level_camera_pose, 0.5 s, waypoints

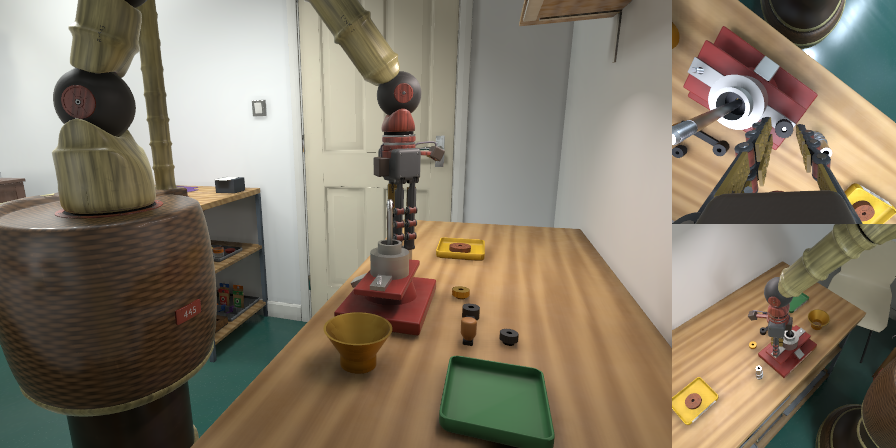R 120 227 814, 0 100 0, -29 0 96, 34. Base. Camera 346, -1 23 97, 100 3 0
R530557454500600500471500596034 B500500500

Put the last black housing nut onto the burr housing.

R536548445500600500439500579038
